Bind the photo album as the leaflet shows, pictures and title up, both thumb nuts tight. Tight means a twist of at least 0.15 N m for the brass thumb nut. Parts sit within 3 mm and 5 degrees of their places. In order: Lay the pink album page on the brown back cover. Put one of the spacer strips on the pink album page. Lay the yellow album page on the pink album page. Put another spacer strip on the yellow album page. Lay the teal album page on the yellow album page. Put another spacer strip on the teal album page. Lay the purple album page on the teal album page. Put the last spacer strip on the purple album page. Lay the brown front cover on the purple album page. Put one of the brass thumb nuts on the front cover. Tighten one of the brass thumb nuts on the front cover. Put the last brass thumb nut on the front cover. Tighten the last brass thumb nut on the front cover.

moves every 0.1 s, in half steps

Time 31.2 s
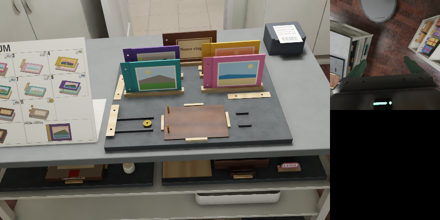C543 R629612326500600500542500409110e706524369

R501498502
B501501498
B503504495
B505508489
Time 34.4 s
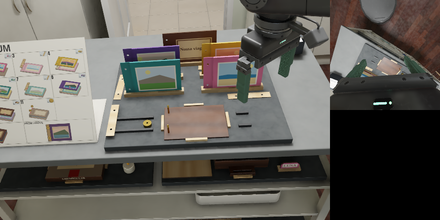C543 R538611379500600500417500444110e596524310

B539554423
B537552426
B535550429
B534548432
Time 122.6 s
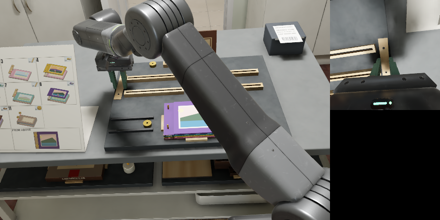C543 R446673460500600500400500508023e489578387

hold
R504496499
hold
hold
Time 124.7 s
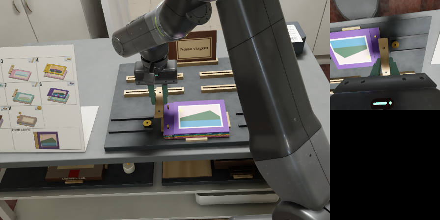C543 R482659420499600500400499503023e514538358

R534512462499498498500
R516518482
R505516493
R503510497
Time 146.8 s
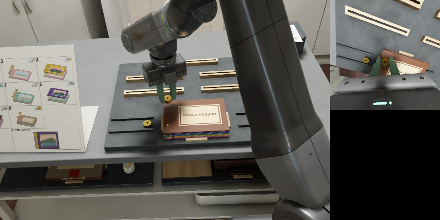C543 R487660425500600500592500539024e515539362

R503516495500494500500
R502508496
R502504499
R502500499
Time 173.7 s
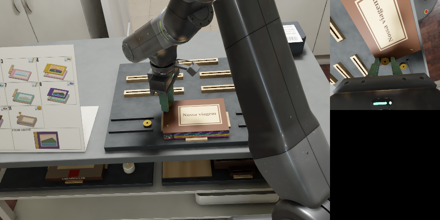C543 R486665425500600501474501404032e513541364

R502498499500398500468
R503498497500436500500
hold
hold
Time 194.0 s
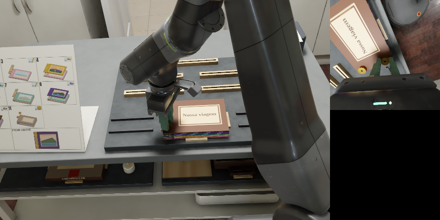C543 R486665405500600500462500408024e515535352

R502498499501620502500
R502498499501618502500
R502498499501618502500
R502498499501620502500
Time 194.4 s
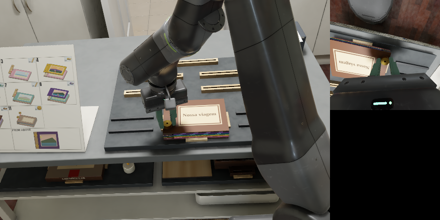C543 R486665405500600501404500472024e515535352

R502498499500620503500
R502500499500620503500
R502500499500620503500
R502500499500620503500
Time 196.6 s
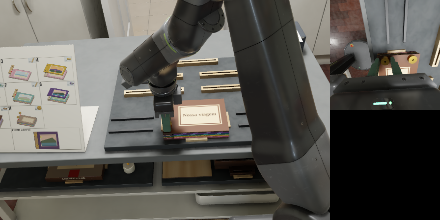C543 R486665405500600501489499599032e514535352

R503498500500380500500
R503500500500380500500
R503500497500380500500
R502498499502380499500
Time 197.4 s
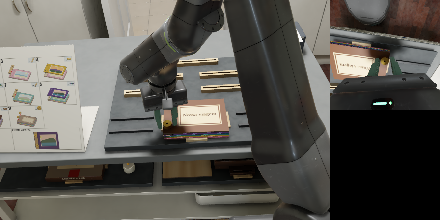C543 R486665405500600500405500468032e514535352

R503498497502380499500
R503498497502380499500
R502498499500380500500
R502500499500380500500
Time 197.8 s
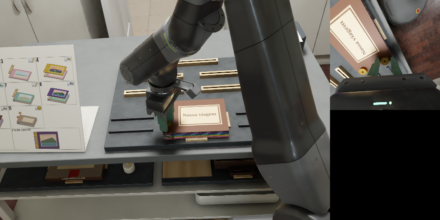C543 R486665405500600501456500410032e515535352

R502500499500380500500
R502498499502380499500
R503498500502380499500
R502498499500380500500
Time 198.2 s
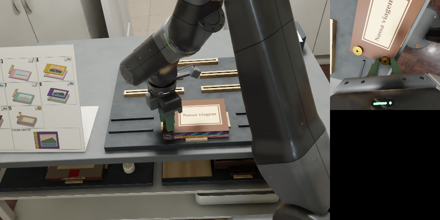C543 R486665405500600501553501415032e514535352

R502498499500380500500
R502498499502380499500
R502500499502380499500
R502500499500382500500
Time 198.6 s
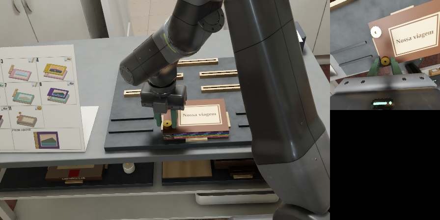C543 R486665405500600501599500488032e514535352

R503498500500382500500
R504498499500388500468
R503498497500430500500
R502498499500474500500
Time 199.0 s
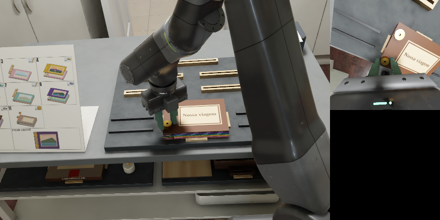C543 R486665405500600500587500550023e515535352

hold
hold
hold
R502498499500510500500
R502498499500550500500
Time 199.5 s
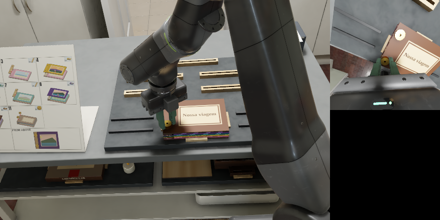C543 R486665405500600500587500548023e514535352

R502500499501594502500
R502500499501616502500
R502498499500620500500
R502498499498620501500
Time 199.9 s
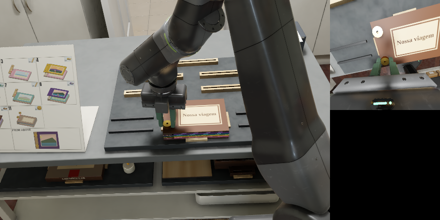C543 R486665405500600501596500472022e514535352

R502498499498620501500
R502498499500620500500
R502498499500620500500
R502498499501620502500
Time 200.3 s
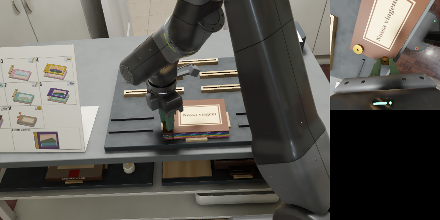C543 R486665405500600500538500408022e514535352

R502498499501620502500
R502498499501620502500
R502498499501620502500
R502498499500620503500
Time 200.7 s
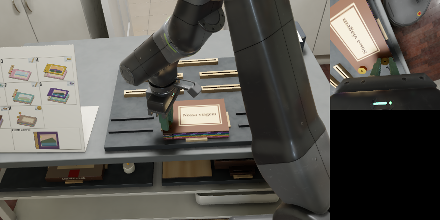C543 R486665405500600501462501408022e514535352

R502498499498618501500
R502500499498620501500
R502500499501620502500
R502498499501620502500
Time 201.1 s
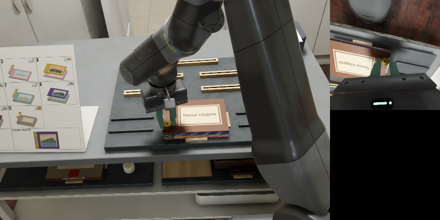C543 R486665405500600501401500483022e514535352

R502498499500620503500
R502498499500620503500
R502500499500620503500
R502498499501620502500
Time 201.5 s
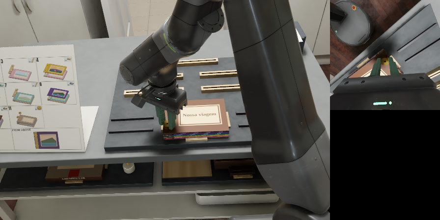C543 R486665405500600500425500566022e514535352

R502498499501620502500
R502498499501620502500
R502498499501620502500
R502498499501620502500
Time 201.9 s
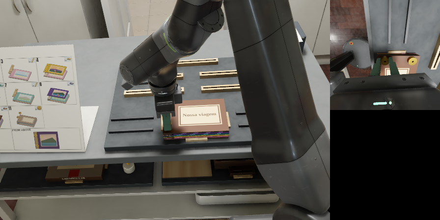C543 R486665405500600500505500600022e514535352

R502498499501612502510
R502498499501570502500
hold
hold
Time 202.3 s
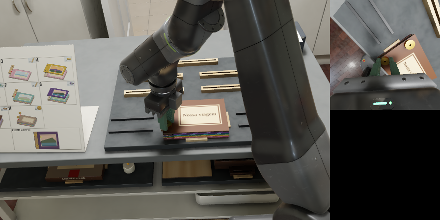C543 R486665405500600500555500583032e514535352

R502500499500500500500
R502500499
hold
hold
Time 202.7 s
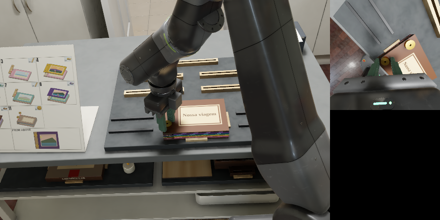C543 R486665405500600500556500583032e514535352

R502498499500450500500
R502498499500400500500
R502498499500382500500
R503498497502380499500
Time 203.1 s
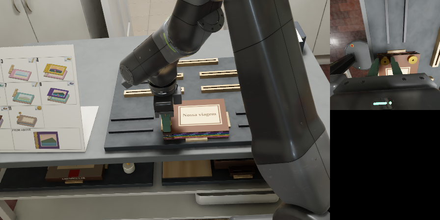C543 R486665405500600500489500599032e514535352

R502500499502380499500
R502500499500380500500
R503498500500380500500
R503498500500380500500
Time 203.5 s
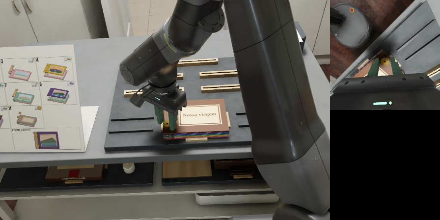C543 R486665405500600501415499553032e514535352

R502498499500380500500
R502500499499382498500
R502498499502382499500
R502498499502380499500
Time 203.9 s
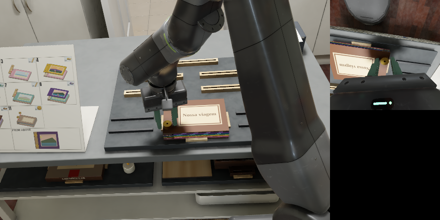C543 R486665405500600501405500468032e514535352

R503498497500380500500
R502500499499380498500
R502500499502380499500
R502498499502380499500
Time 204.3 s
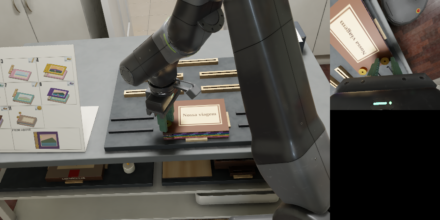C543 R486665405500600501466501406032e514535352

R503498497500380500500
R503498500500380500500
R503498500500380500500
R502498499502380499500
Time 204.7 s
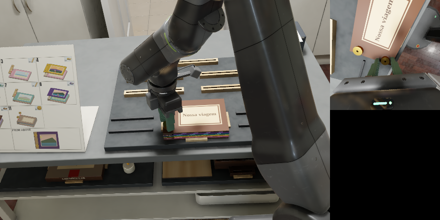C543 R486665405500600500553501415032e515535352

R502500499502380499500
R502500499500380500500
R502498499500382500500
R502498499502382499500
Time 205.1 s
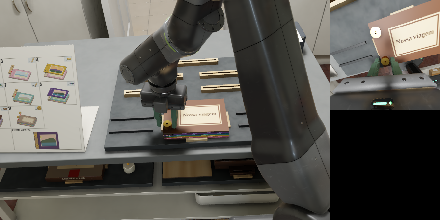C543 R486665405500600501599500488032e514535352

R503498497502380499500
R503500497500388500468
R502498499500430500500
R502498499500474500500
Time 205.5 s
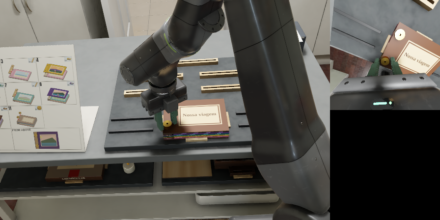C543 R486665405500600501586500550032e514535352

R502498499
hold
hold
R502500499500510500500
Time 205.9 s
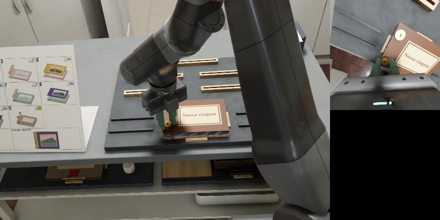C543 R486665405500600501587500550024e514535352

R502500499500550500500
R502500499500594500500
R502500499501616502500
R502500499501620502500
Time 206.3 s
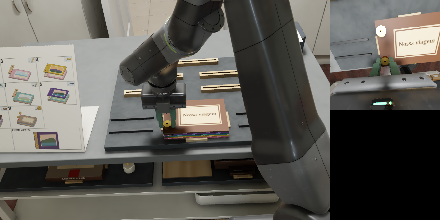C543 R486665405500600501600500494024e514535352

R502500499500620503500
R502500499500620503500
R502500499500620503500
R502500499500620503500
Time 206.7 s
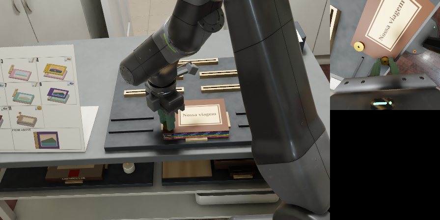C543 R486665405500600500548500413024e514535352

R500500500501620502500
R500500500501620502500
R500500500501620502500
R500500500501620502500
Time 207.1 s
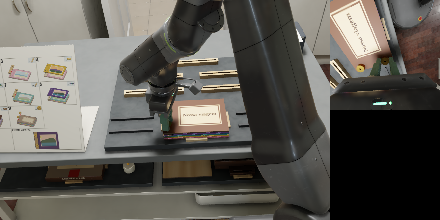C543 R486665405500600500462500408024e514535352

R502500499501618502500
R502500499501618502500
R502500499501620502500
R502500499501620502500
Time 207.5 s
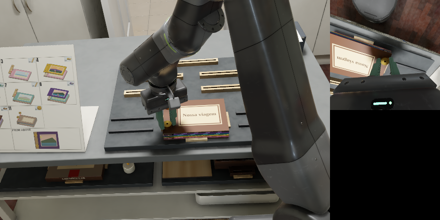C543 R486665405500600501408500461024e514535352

R502500499501620502500
R502500499498620501500
R502500499500620503500
R502500499500620503500
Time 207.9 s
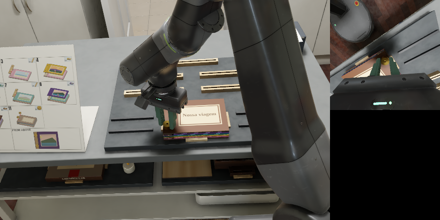C543 R486665405500600501418500557024e514535352

R502500499501620502500
R502500499501620502500
R502500499501620502500
R502500499501620502500
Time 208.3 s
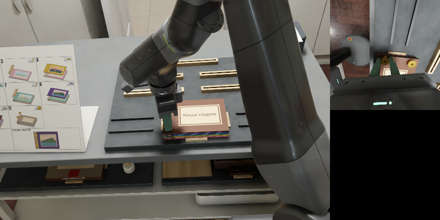C543 R486665405501600500494500600024e514535352

R502500499501620502500
R502500499501612502510
R502500499501570502508
R502500499501526502500
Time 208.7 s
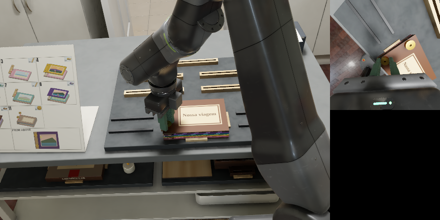C543 R486665405500600500555500583024e514535352

hold
hold
hold
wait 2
R502498499500454500500
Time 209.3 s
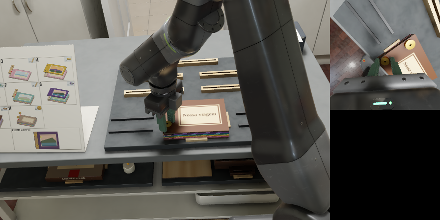C543 R486665405500600500552500585032e514535352

R502498499500410500500
R502498499502392499500
R502498499502392499500
R502498499500392500500
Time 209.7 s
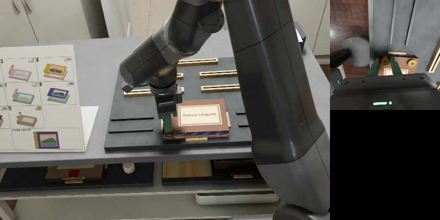C543 R486665405500600501476499597032e514535352

R503498500500392500500
R503500500500392500500
R502500499500392500500
R502498499500390500500
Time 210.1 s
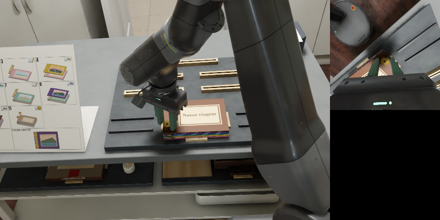C543 R486665405500600501413499549032e514535352

R502498499500390500500
R502498499502392499500
R502500499502392499500
R502498499499392498500
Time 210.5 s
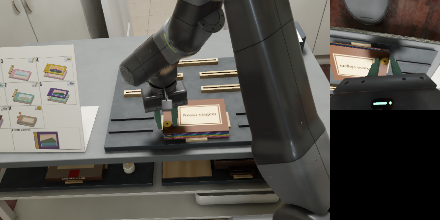C543 R486665405500600501405500470032e514535352

R502498499499392498500
R502500499500392500500
R503500497502392499500
R504498499502392499500
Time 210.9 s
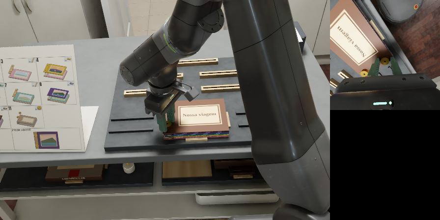C543 R486665405500600501456501410032e514535352

R502498499500390500500
R502498499500390500500
R502498499500400500468
R502498499500438500500
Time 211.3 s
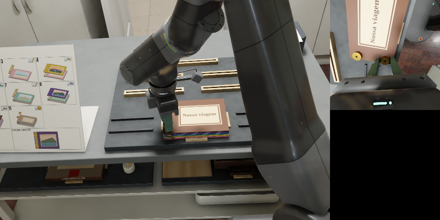C543 R486665405500600500529500404032e514535352

R502500499500478500500
R502500499500496500500
hold
hold
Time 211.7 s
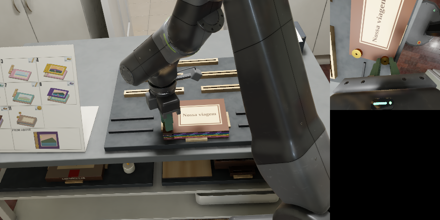C543 R486665405500600500533500406024e514535352

R503498500500508500500
R503498500500548500500
R502498499501592502500
R502498499501612502500
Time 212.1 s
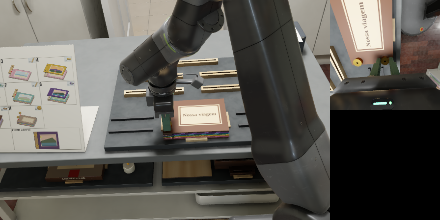C543 R486665405500600500488500401024e514535352

R502498499500616500500
R502498499500618500500
R502498499501618502500
R502498499501616502500
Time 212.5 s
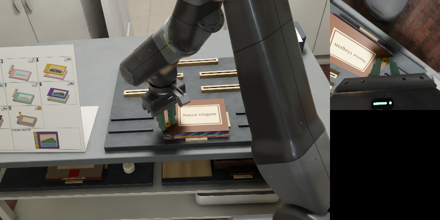C543 R486665405500600501416500446024e514535352

R502498499501616502500
R502498499498616501500
R502498499500616503500
R500498497501616502500
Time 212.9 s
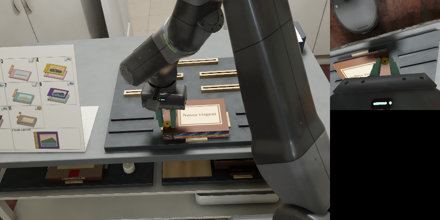C543 R486665405500600501404500529024e514535352

R500498497501612502500
R500498497500586503500
R500498497500556503500
R502498499501542502500
